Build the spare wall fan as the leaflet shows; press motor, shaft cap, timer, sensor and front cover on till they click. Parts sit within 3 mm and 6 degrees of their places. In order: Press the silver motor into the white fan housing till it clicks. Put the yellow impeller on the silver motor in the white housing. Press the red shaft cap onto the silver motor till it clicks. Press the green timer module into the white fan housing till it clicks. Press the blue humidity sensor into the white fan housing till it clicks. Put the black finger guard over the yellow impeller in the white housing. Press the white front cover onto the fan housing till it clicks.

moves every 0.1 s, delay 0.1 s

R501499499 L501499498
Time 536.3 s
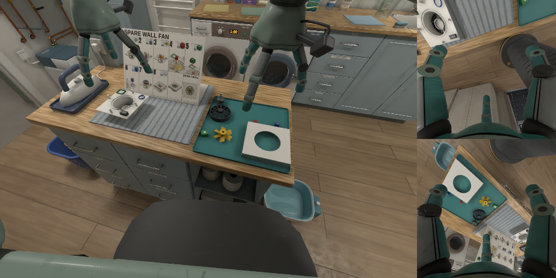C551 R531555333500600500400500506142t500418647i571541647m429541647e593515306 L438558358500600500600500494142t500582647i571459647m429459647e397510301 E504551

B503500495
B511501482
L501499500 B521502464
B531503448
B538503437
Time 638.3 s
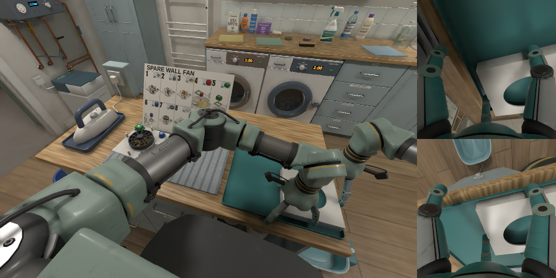C545 R609637331501600501412501452142t500418647i572539647m428539647e628562264 L564637307500600500502500600142t500582647i571459647m430458647e497573330 E522545

Ri499503500 Lt500500499m498502500
Ri499504500 Lm498503500
Rm501505500
Ri498504499m501505499 Lt500501499m497504499
R497496498i498505499m502505499 L500496500
R497492498m502505499 L500491500m497504499
R497482498 L500481501t500501500m497504500
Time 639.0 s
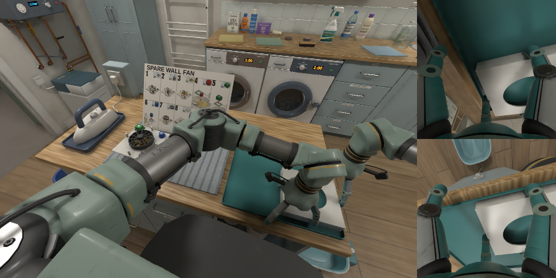C545 R610637331501600501412501452142t500418647i571540646m428540647e628562264 L564637306500600499502501600142t500582646i571459647m430458646e497572330 E522545

R496470499i498505500m502506499 L500469501
R496460499 L500459501m496504500
R495454499i498505500 L500453501t500501500m496505500
R493453499499500500500 L497453503501501499500
R489456501499501500500m502505500 L493456506
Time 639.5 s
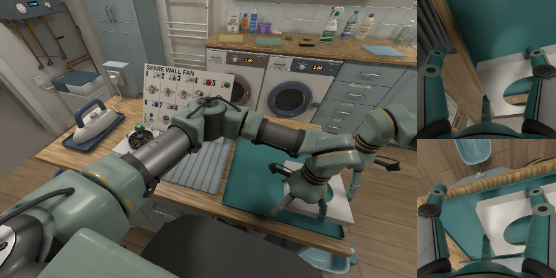C545 R609623331501600501412501452142t500418647i572540647m428541646e629553264 L564623307500600500502500600142t500582646i571459647m429458647e498563331 E522545

R483462504499502500500 L485462511501503500500
R475470508499503500500i498505499 L477468516500504500500t500501500m497505499
R467477512499504501500m503505500 L468476522500505500500
R459485515500506501500 L460484528500506499500m497505499
R453490518500507501500i498506500m503505500 L453490532500507499500e450496521
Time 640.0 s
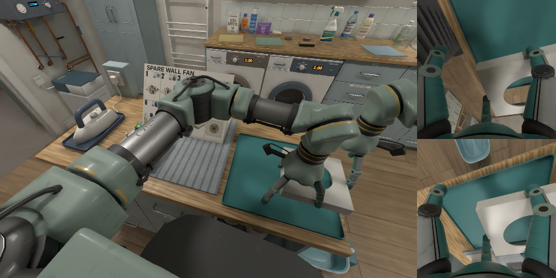C545 R601611335501600501410501457142t500418647i571541646m428541646e625547269 L554611313500600500508500600142t500582647i571459647m429459646e487554337 E522545

R449495519500508500500 L448494535501508499500
R447497520499508500500m503506500 L446496537501508500500
R445498520499508500500m503506500 L446497538501509500500m496505500
R445498521500508500500 L446498538500509500500
R445498521500508500500i497505499m504505500 L446498537500509500500
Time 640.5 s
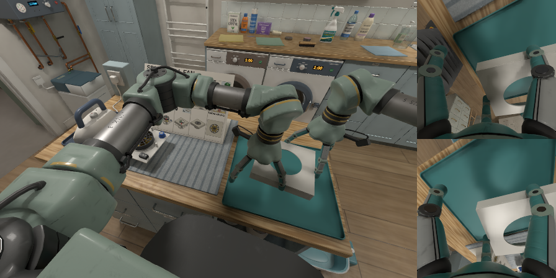C545 R582611344501600500405501468142t500418647i571541647m428541647e614547281 L532611327500600500520500598142t500582647i571459647m429459646e464552343 E522545

R445498521500508501500 L446498537500508499500t500499500m496506500
R444498520500508501500m504505500 L446497537501508499500
R444498520500509501500m504505500 L447497537501509500500
R444498520500509500500 L447497537501509500500
R445498520500509500500m505505500 L448497537501509500500
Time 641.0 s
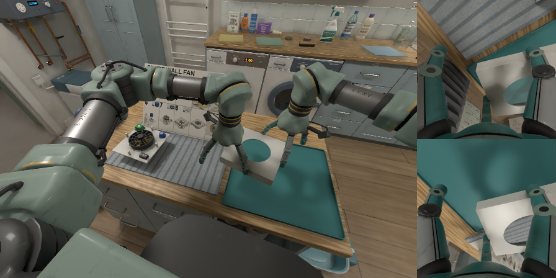C545 R561610353501600500402501480142t500418647i571541646m429541646e598548292 L510611342500600499532500595142t500582647i571459647m428459647e440550343 E522545

R444498520500508500500 L448497537501509500500
R447499519500508501500 L451497536501508500500
R450499517500507501500 L455498532501507500500m497506500
R459498513500506501500m504504501 L464497526501506500500t500501500
R469498508500504500500i496505501 L475497518501505500500m498506500
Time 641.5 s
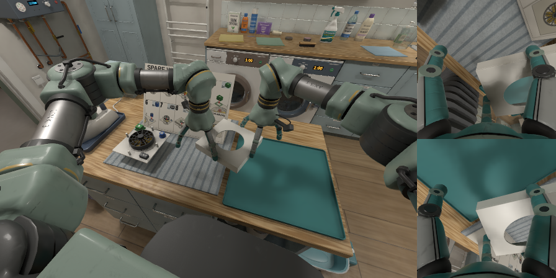C545 R542611361501600500400501491142t500418647i571541646m429542646e579549300 L490611356500600499542501591142t500582647i571459647m428459647e422548338 E522545

R480498504 L486497511
hold
R494498498501500501500
L502497500t500499500
R496498497500500501500
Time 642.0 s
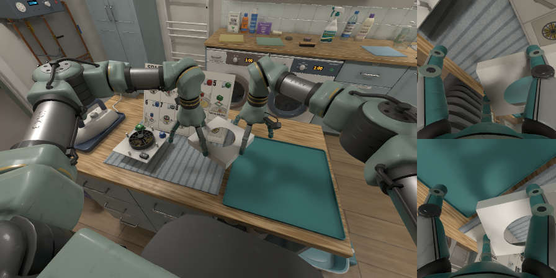C545 R538611362501600500400501493142t500418647i572541647m429541647e574549302 L486611359500600499544501590142t500583647i571459647m429459647e419547337 E522545

hold
hold
Ri496506500m505504501
hold
hold
B500501501
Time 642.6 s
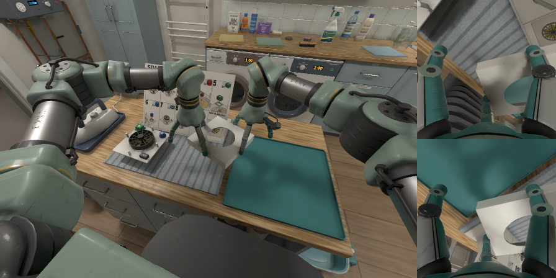C545 R538611362501600500400501494142t500418647i571541647m429541647e574549302 L485611359500600500544500590142t500582646i571459647m429459647e419547337 E522545

Ri495506499m506503500 B501502503
B501504505
Lt500499500 B501506508
B501507510
B502508511
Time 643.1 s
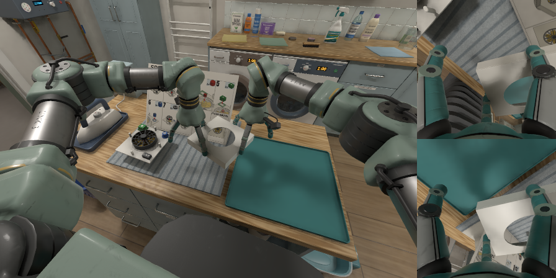C545 R537611363501600500400501494142t500418647i571541646m429541646e574549302 L485611359500600500544500590142t500582646i571459647m429459647e418547337 E522545

B502509512
Ri496506501 B502510514
Rm505504502 B502510515
B502511515
B502511514
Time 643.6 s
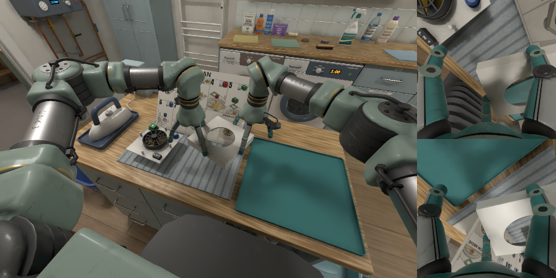C545 R537611362501600500400501494142t500418647i571541647m429541647e574549302 L485611359500600500544500590142t500582646i571459647m429459647e418547337 E522545

Ri495505500m505503501 B502510513
Lt500499501 B502509513
B502509512
B502508510
B502506508
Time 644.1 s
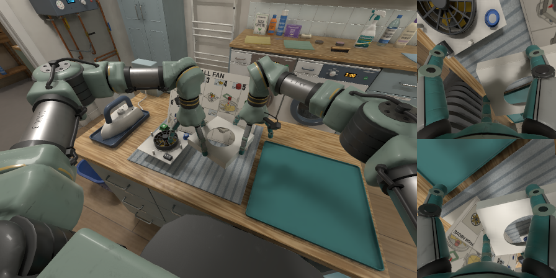C545 R538611362501600500400501494142t500418647i571541647m429541647e574549302 L485611359500600500544500590142t500582647i571459647m429459647e419547337 E522545

B501504506
B500502504
Rm506503501
Lt500499500 B500501502
B501503503
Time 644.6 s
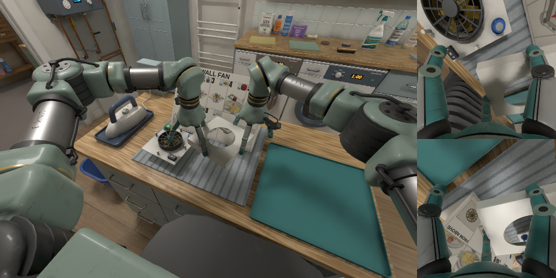C545 R538611362501600500400501494142t500418647i571541646m429541647e574549302 L485611359500600500544500590142t500582647i571459647m429459647e419547337 E522545

B501504505
L501498500500500499500 B502506508
Ri495506501 B502507510
B502509511
B502509512
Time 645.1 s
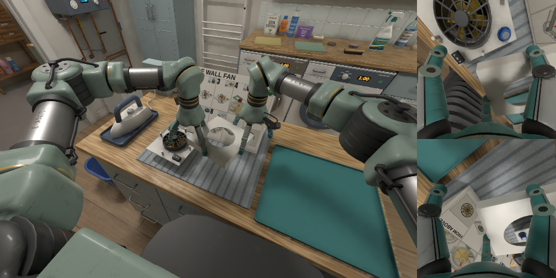C545 R537611362501600500400501493142t500418647i572541647m429541647e574549302 L485611359500600499544501590142t500582646i571459647m429459647e418547337 E522545

B502510514
B502510515
B502511515
Ri494505500 B502510514
Rm505504500 B502510513
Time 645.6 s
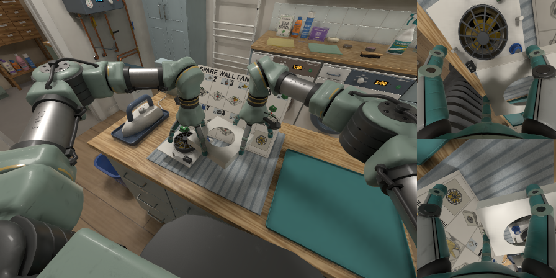C545 R538611362501600500400501493142t500418647i571541647m429541647e574549302 L485611359500600499544500590142t500582646i571459647m429459647e418547337 E522545

B502509513
B502509512
B502507510
B501506508
Ri495506500 B501504506
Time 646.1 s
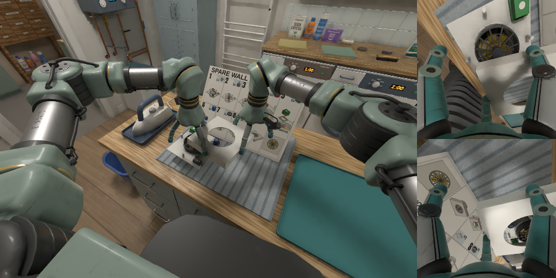C545 R538611362501600500400501494142t500418647i571541647m429541646e574549302 L485611359500600499544500590142t500582646i571459647m429459647e419547337 E522545

Rm505503501
B500501501
B500502502
B501503504
Rm505504502 B501505507
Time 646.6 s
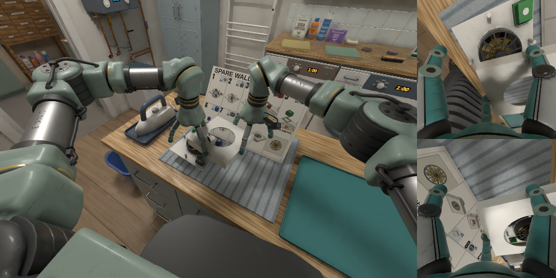C545 R537611363501600500400501493142t500418647i571541646m429541646e574549302 L485610359500600499544500590142t500582646i571459647m429459647e418547337 E522545

B501507509
B502509511
Lt500498501 B502509513
Rm506503501 B502510514
Ri495506501 B502510514
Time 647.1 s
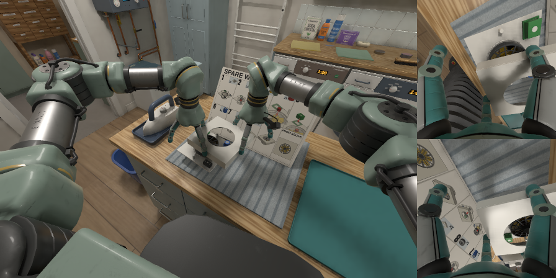C545 R537611362501600500400501493142t500418647i571541646m429541647e574549302 L485611359500600499544501590142t500582647i571459647m429459646e418547337 E522545

B502510514
B502509513
Lm498506500 B502509512
B502507510
Rm505503500 B501506508
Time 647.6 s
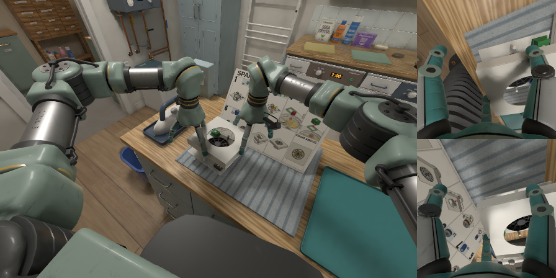C545 R538611362501600500400501493142t500418647i571541647m429541647e574549302 L485611359500600499544501590142t500582647i571459647m429459646e419547337 E522545

B501504505
L504497498
hold
Ri494505500 Lt500499500
hold
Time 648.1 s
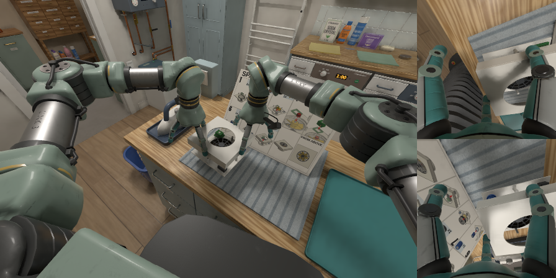C545 R538611362501600500400501493142t500418647i571541647m429541646e574549302 L485611359500600500544500590142t500582647i571459647m429459646e419547337 E522545

hold
Rm505504501
hold
Lt500498501
hold
Lm497506501
Lt500498501
hold
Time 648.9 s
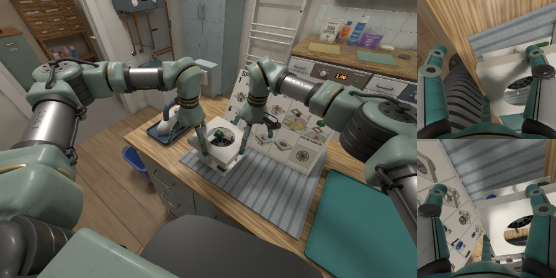C545 R538611362501600500400501493142t500418647i571541646m429541646e574549302 L485611359500600499544500590142t500581647i571459647m428458647e418547337 E522545

Lm498507500
Rm505504502
hold
Ri495506501
Rm506503501
hold
Ri495506500 Lt500499500
hold
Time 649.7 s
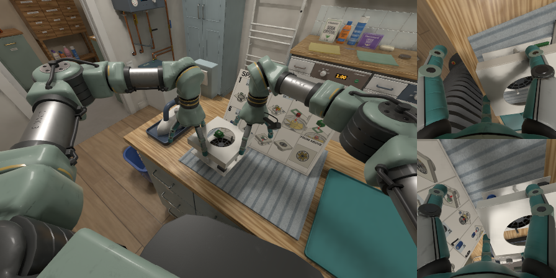C545 R538611362501600500400501493142t500418647i571541647m429541647e574549302 L485611359500600499544501590142t500582647i571459647m429459647e418547337 E522545

hold
R497501497 L504501500501501500500
R498505496500501500500m506503500 L504505500m498507500
R498511496 L504510500
R498514496 L504514500500501499500
R498517497500501501500m505504501 L503516500m497507500
R497517497 L503516500t500498501
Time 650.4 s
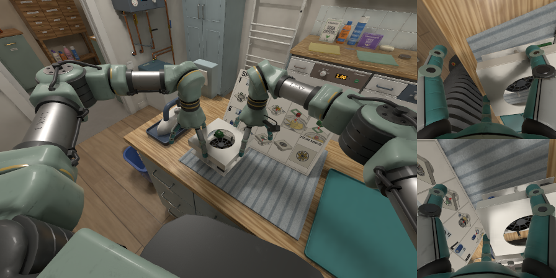C545 R538615362501600500400501495142t500418647i571541647m429540646e575552302 L486615359500600499545501589142t500582646i571459647m429459646e419550337 E522545

R497517497 L503516499
R497515497 L503514498501500500500
R497512497m506504501 L503511498
R497508498 L503507498
R497505498i495505500 L503505499
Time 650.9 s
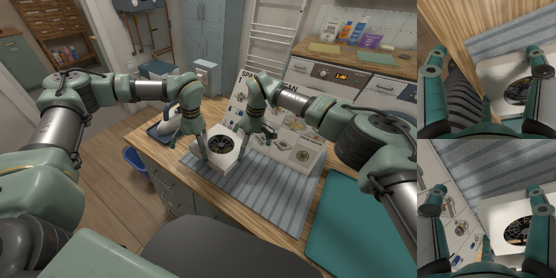C545 R538622362501600500400501495142t500418647i571541647m429541646e575557302 L486622360500600500546500589142t500582647i571459647m429459646e419554338 E522545

R497504498 L503504499
R497503498 L503503499
R497503497 L503502498t500498501
L503501498m497507501
R496500497 L503501498
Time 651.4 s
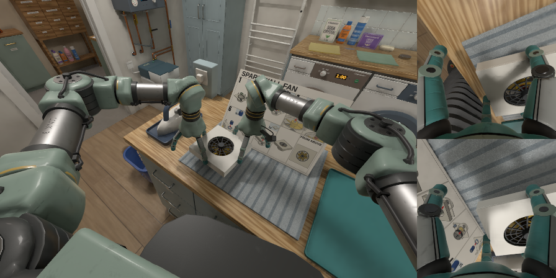C545 R538624362501600500400501495142t500418647i571541646m429541646e575558302 L486624360500600500546500589142t500582647i571459647m429459646e419555338 E522545

Ri495505501
hold
hold
R497500498 Lt500499500m498508500
R497500498 L503500499
R497500498
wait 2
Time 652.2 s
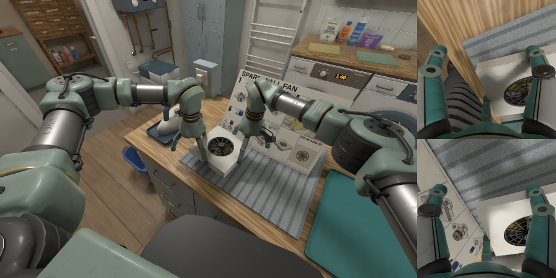C545 R538624362501600500400501495142t500418647i571542647m429541646e575558302 L486624360501600500546500589142t500582647i571459647m429459646e419555338 E522545

R498500498 L502499499m498508501
R500500498i495504501 L500499499
R503499498 L497498498
R507499498m505503502 L493498498m499508501
R510498498i494502501 L490498498t500498501
R512496498m505500502 L488496499t500499501m502506501
R512487498i498498500 L489487499t500501500m502505501
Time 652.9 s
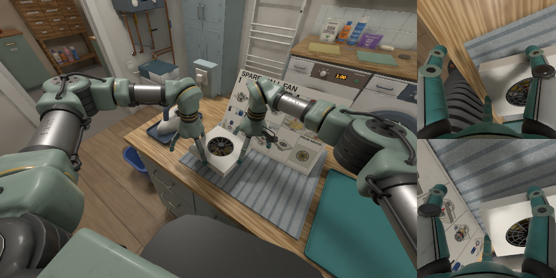C545 R540624362500600500400500495142t500418647i567545647m432545647e576558301 L483624359501600500546500589142t500581647i571459647m426464647e416555337 E522545

R509477498i503497500m498497500 L491476498m502499500
R506463498i505497499m496497499 L495463498m501494500
R503454498m496498499 L498454498m501492500
R502451498 L500452498
R501456498 L501456498m501498500
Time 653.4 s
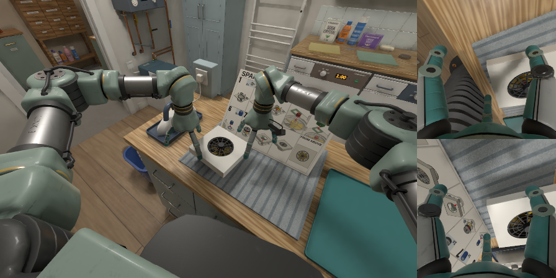C545 R543613362501600500400501495142t500418647i570541647m430541647e579549301 L480613359501600500546500589142t500582647i571459647m428460647e414548335 E522545

R501467498 L501466498
R500477498 L501477499
R500487498 L501487499
hold
hold
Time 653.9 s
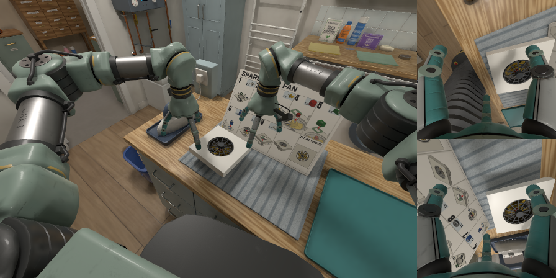C545 R543602362501600500400501495142t500418647i571541646m430541647e578543300 L480602360501600500545500589142t500582647i571459647m429459647e414543335 E522545

L500498498
hold
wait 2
R501499498
R502499497 L502499498
R503499497
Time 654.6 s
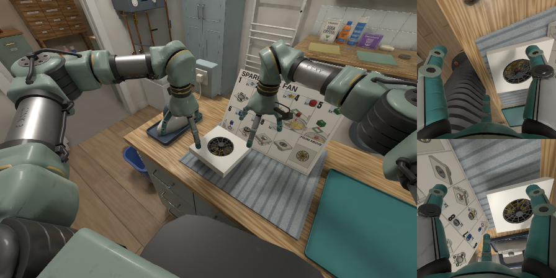C545 R543601362501600500400501495142t500418647i571541646m430541647e578543300 L480601359500600500545500589142t500582647i571459647m429459647e414542335 E522545

hold
L502498498
hold
R500499498
hold
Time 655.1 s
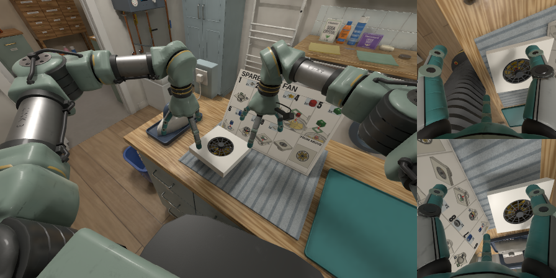C545 R544601362501600500400501495142t500418647i571541646m430541647e579543300 L481601359500600500546500589142t500582647i571459647m429459647e414542335 E522545

hold
hold
hold
hold
hold
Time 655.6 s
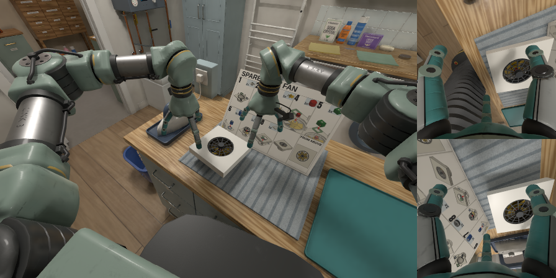C545 R544601362501600500400501495142t500418647i571541646m430541647e578543300 L481601359500600500546500589142t500582647i571459647m429459647e414542335 E522545

done
